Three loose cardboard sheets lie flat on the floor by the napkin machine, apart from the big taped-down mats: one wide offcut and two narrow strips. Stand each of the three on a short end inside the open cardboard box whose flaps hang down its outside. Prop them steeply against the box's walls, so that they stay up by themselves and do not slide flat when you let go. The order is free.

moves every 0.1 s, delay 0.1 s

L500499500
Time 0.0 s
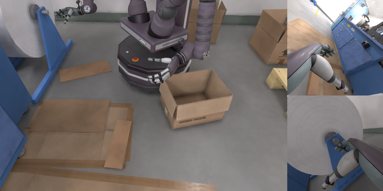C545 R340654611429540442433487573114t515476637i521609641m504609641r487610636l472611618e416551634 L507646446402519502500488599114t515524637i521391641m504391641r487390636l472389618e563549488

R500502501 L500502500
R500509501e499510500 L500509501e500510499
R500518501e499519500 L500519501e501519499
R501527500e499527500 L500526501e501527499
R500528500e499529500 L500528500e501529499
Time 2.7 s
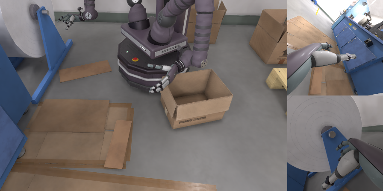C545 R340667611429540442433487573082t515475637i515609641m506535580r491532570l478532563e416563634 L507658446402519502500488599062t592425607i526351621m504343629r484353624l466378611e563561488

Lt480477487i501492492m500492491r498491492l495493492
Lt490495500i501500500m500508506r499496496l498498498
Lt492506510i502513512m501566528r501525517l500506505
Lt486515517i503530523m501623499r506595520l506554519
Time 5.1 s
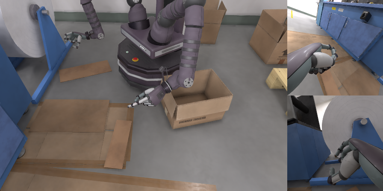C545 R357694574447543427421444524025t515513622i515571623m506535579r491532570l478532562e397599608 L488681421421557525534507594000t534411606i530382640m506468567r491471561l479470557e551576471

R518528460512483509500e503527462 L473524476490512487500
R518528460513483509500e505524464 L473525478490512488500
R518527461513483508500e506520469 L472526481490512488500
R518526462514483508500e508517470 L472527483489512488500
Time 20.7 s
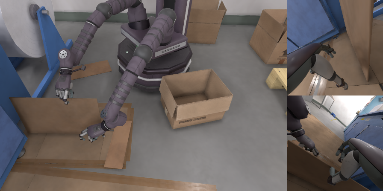C545 R397694432500596472500472404027t515512622i515572622m506535580r491532571l478532563e438615548 L425746408475597508594522525112t515521638i524391640m506398640r491468570l478468562e498637464

Lm500493500
L501497500500499501500t500488502i500509500m500511500
L504495499501498502500t500480502i500512500
L509491498503495504500t500482502i500512500m500512500
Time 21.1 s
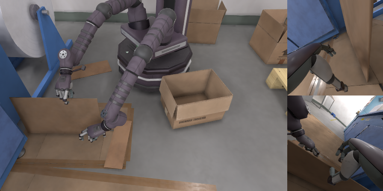C545 R397694432500596473500473404027t515512622i515572622m506535580r491532571l478532563e438615548 L425745408474596508594523526097t515512639i524399641m506401640r491468570l478468563e499637463

L516484497505491508500t500486500i500512500m500512500
L521477496507487511500t500488500i500512500m500512500
L526473495509485513500t500490500i500512500m500512500
L527472495509485514500t500492500i500512500m500512500
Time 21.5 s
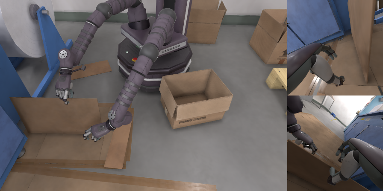C545 R397694432500596472500472404027t515512622i515572622m506535580r491532571l478532563e438615548 L431739407463592511587530539064t515495640i524415641m506416640r491468570l478468563e510631459

L527473496510485514500t500493500i500512500m500512500
L526474498510485514500t500504500i500501500m500500499
L524476500510485514500t500494500i500504499m500503499r500500498l500500498
L523478502510485515500t500501500i500505500m500504500r500501500l501500500e545496497
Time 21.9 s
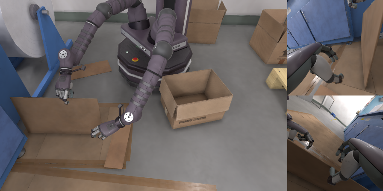C545 R397694432500596472500472404027t515512622i515572622m506535580r491532571l478532563e438615548 L438730406447584513573537557053t515491640i524423640m506423640r491468570l478468562e526627455

L521482506510485515500t500499500i500505500m500504501r500500501l500500501
L519484508510485515500t500499500m500502501r500500501l500500501
L517488511511486514500t501489499i499505499m500505499r500499498l500500499
L515490514511486515500t500501500i500501500m500501500r500500499l500500499
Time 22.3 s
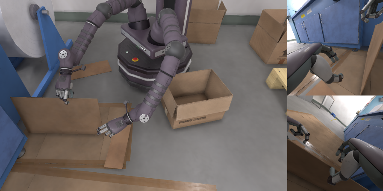C545 R397694432500596472500472404027t515512622i515572622m506535580r491532571l478532563e438615548 L444725408434574512557540571045t515488640i524428640m506428641r491468570l478468563e537627455

L513493517512486515500t500502500r500500501l500500501
L511495520512487515500l500500501
L509497522512487515500i500499500
L507500525511487515500
